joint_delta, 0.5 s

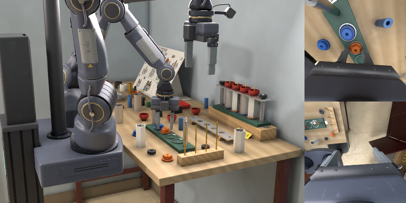R joints 29 -10 7 86 -17 96 -25, 294 -422 367, 0 0 -100, 0 -100 0, 110. L joints -54 50 -34 107 12 39 79, 399 14 44, 0 0 -100, 87 -49 0, 42. Torso joints 505. Base. Camera -245 -1334 549, 39 89 -26, 92 -40 0

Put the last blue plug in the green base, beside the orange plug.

R500501500500500500500500 L427409453629488475504508
